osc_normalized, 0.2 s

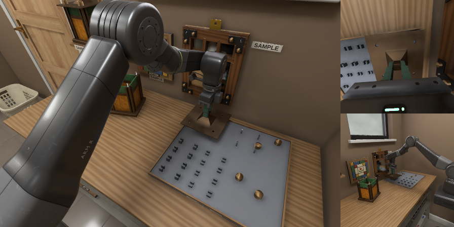R 752 -90 98, 0 0 -100, 100 -5 0, 20. Base. Camera 187 -252 596, 64 40 -66, 51 -86 -3

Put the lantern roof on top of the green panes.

[-0.026, 0.218, 0.229, 0.006, -0.011, -0.192, 1.00, 0.000, 0.000, 0.000]
